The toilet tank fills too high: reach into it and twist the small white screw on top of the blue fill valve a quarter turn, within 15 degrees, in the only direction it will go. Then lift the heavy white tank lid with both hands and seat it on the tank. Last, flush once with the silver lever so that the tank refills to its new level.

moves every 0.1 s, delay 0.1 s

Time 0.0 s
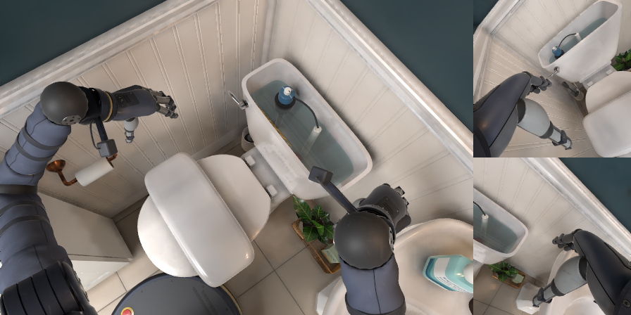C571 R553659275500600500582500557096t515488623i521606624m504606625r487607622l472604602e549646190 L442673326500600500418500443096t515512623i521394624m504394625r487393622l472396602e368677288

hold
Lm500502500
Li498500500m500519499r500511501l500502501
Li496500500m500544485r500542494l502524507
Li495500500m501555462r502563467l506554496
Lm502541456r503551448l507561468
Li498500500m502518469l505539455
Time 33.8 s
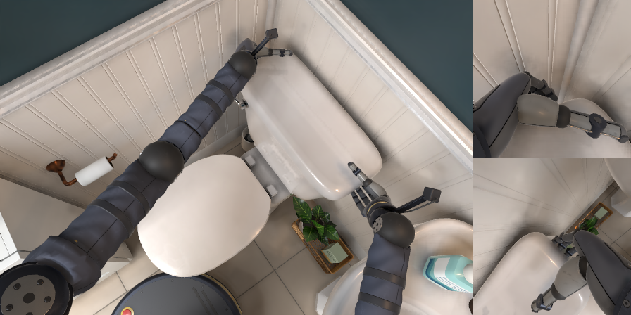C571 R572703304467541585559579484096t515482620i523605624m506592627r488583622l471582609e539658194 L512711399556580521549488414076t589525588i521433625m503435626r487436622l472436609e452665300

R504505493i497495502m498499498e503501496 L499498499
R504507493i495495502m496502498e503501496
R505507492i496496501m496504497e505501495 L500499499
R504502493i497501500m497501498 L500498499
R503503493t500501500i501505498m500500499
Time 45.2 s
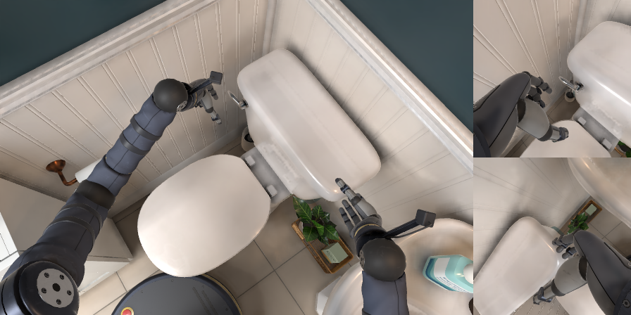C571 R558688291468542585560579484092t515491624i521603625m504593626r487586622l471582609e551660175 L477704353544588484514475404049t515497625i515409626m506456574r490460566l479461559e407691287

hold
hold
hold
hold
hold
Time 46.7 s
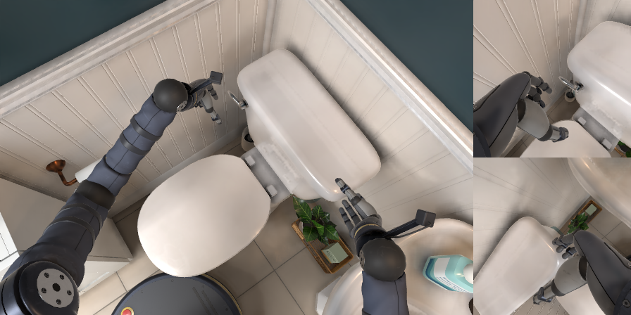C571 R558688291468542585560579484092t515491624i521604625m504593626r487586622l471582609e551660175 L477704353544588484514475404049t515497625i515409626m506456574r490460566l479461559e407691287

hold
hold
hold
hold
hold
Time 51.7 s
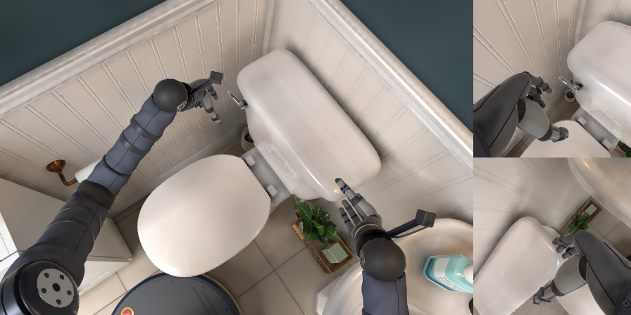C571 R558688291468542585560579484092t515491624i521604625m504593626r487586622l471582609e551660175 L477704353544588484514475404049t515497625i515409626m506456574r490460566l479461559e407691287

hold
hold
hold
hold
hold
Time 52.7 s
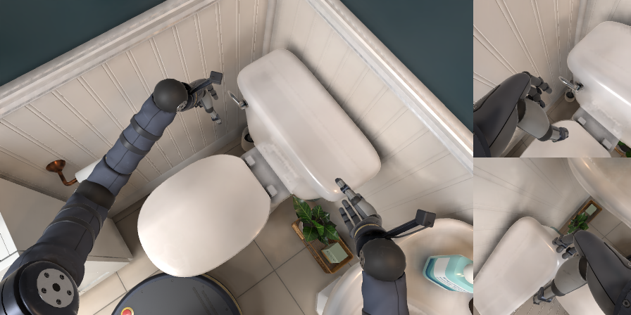C571 R558688291468542585560579484092t515491624i521604625m504593626r487586622l471582609e551660175 L477704353544588484514475404049t515497625i515409626m506456574r490460566l479461559e407691287

hold
hold
hold
hold
hold
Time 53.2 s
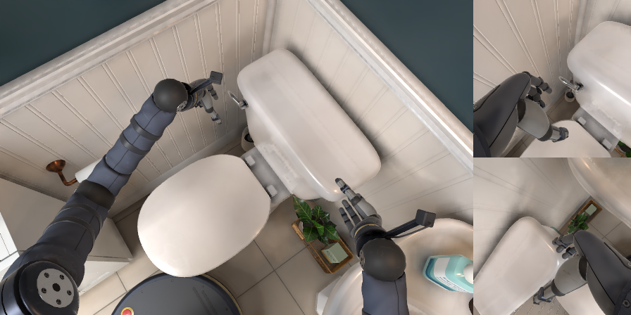C571 R558688291468542585560579484092t515491624i521604625m504593626r487586622l471582609e551660175 L477704353544588484514475404049t515497625i515409626m506456574r490460566l479461559e407691287

hold
hold
hold
hold
hold
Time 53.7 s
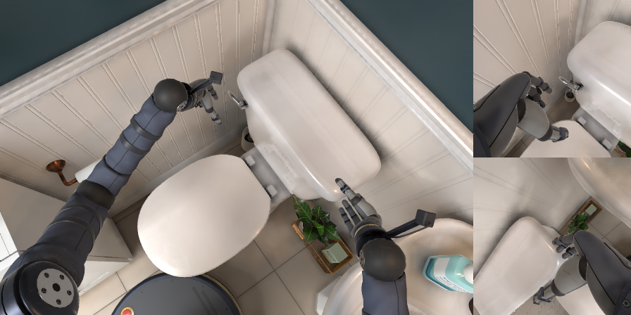C571 R558688291468542585560579484092t515491624i521604625m504593626r487586622l471582609e551660175 L477704353544588484514475404049t515497625i515409626m506456574r490460566l479461559e407691287

hold
hold
hold
hold
hold
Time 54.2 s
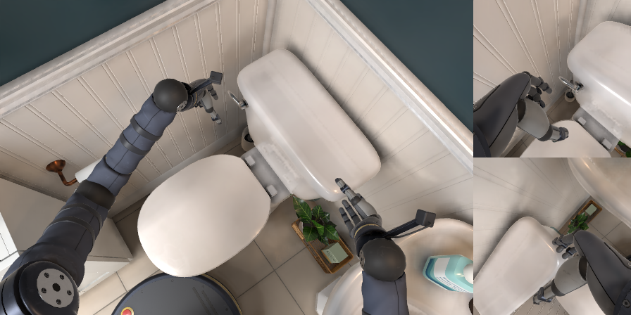C571 R558688291468542585560579484092t515491624i521604625m504593626r487586622l471582609e551660175 L477704353544588484514475404049t515497625i515409626m506456574r490460566l479461559e407691287

hold
hold
hold
hold
hold
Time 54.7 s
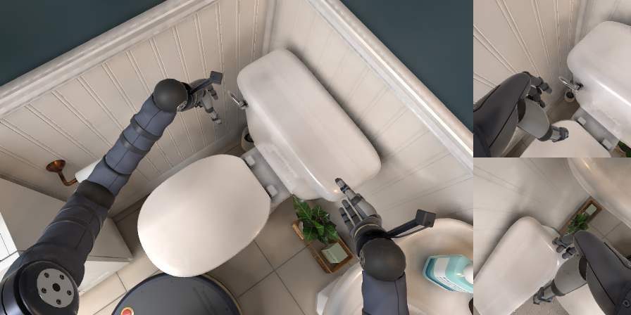C571 R558688291468542585560579484092t515491624i521604625m504593626r487586622l471582609e551660175 L477704353544588484514475404049t515497625i515409626m506456574r490460566l479461559e407691287

hold
hold
hold
hold
hold
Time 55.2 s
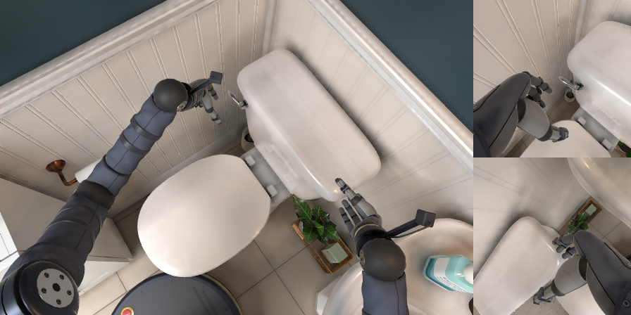C571 R558688291468542585560579484092t515491624i521604625m504593626r487586622l471582609e551660175 L477704353544588484514475404049t515497625i515409626m506456574r490460566l479461559e407691287

hold
hold
hold
hold
hold
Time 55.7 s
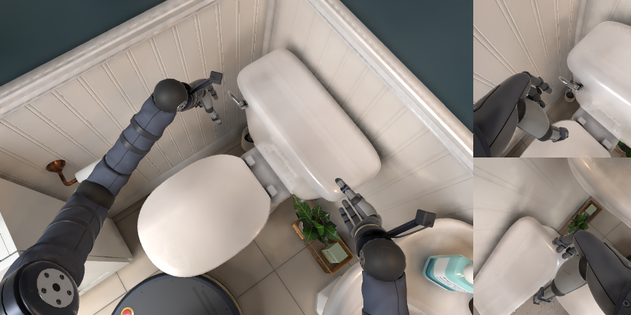C571 R558688291468542585560579484092t515491624i521604625m504593626r487586622l471582609e551660175 L477704353544588484514475404049t515497625i515409626m506456574r490460566l479461559e407691287

hold
hold
hold
hold
hold
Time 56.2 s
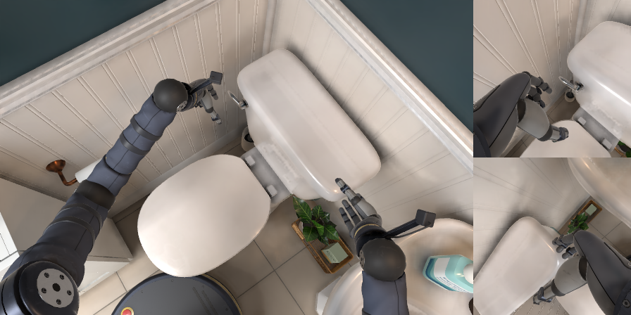C571 R558688291468542585560579484092t515491624i521604625m504593626r487586622l471582609e551660175 L477704353544588484514475404049t515497625i515409626m506456574r490460566l479461559e407691287

hold
hold
hold
hold
hold
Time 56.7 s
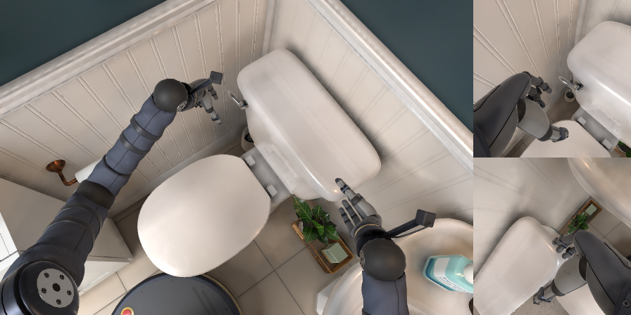C571 R558688291468542585560579484092t515491624i521604625m504593626r487586622l471582609e551660175 L477704353544588484514475404049t515497625i515409626m506456574r490460566l479461559e407691287

hold
hold
hold
hold
hold
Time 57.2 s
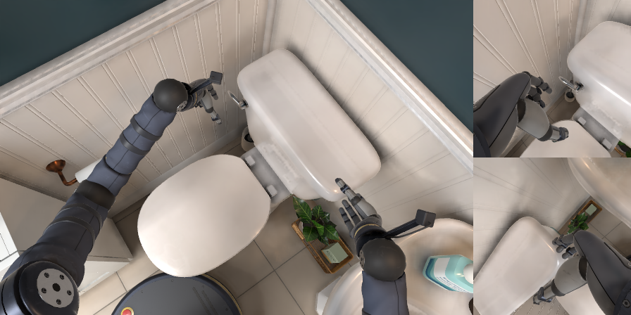C571 R558688291468542585560579484092t515491624i521604625m504593626r487586622l471582609e551660175 L477704353544588484514475404049t515497625i515409626m506456574r490460566l479461559e407691287

hold
hold
hold
hold
hold
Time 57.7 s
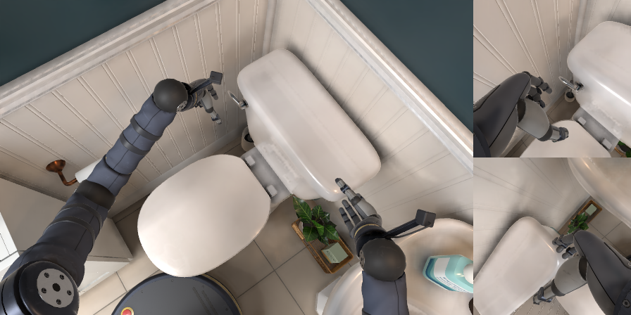C571 R558688291468542585560579484092t515491624i521604625m504593626r487586622l471582609e551660175 L477704353544588484514475404049t515497625i515409626m506456574r490460566l479461559e407691287

hold
hold
hold
hold
hold
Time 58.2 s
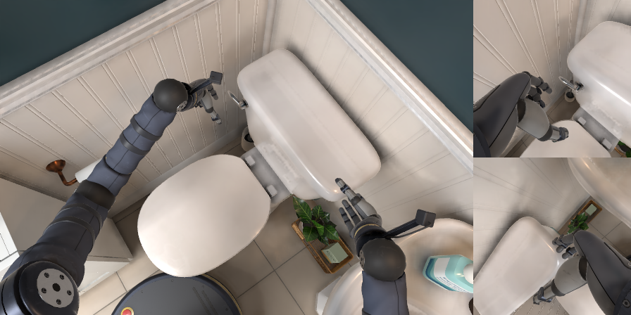C571 R558688291468542585560579484092t515491624i521604625m504593626r487586622l471582609e551660175 L477704353544588484514475404049t515497625i515409626m506456574r490460566l479461559e407691287

hold
hold
hold
hold
hold
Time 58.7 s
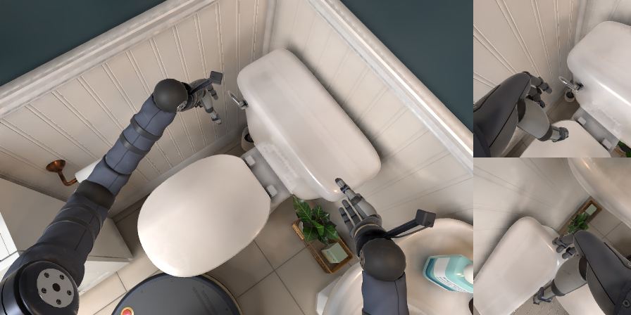C571 R558688291468542585560579484092t515491624i521604625m504593626r487586622l471582609e551660175 L477704353544588484514475404049t515497625i515409626m506456574r490460566l479461559e407691287

hold
hold
hold
hold
hold
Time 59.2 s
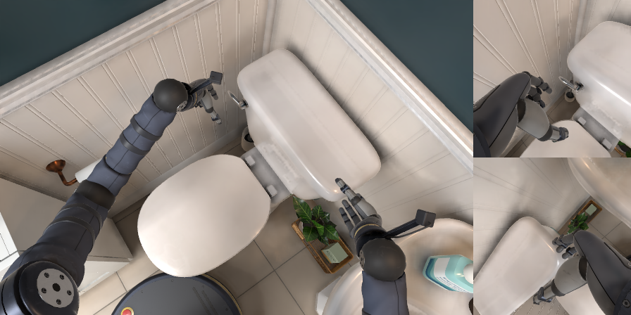C571 R558688291468542585560579484092t515491624i521604625m504593626r487586622l471582609e551660175 L477704353544588484514475404049t515497625i515409626m506456574r490460566l479461559e407691287

hold
hold
hold
hold
hold
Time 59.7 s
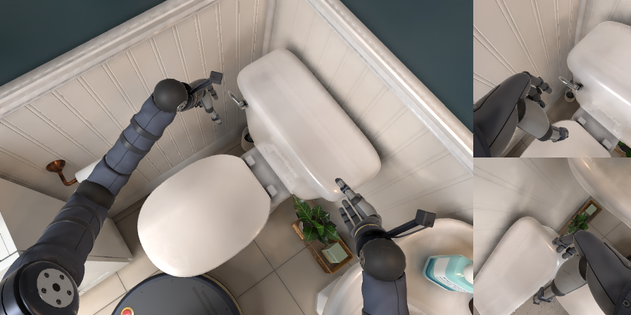C571 R558688291468542585560579484092t515491624i521604625m504593626r487586622l471582609e551660175 L477704353544588484514475404049t515497625i515409626m506456574r490460566l479461559e407691287

hold
hold
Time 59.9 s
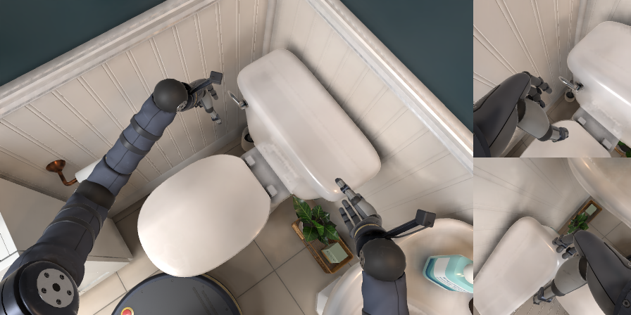C571 R558688291468542585560579484092t515491624i521604625m504593626r487586622l471582609e551660175 L477704353544588484514475404049t515497625i515409626m506456574r490460566l479461559e407691287

hold
hold
hold
hold
hold
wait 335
done
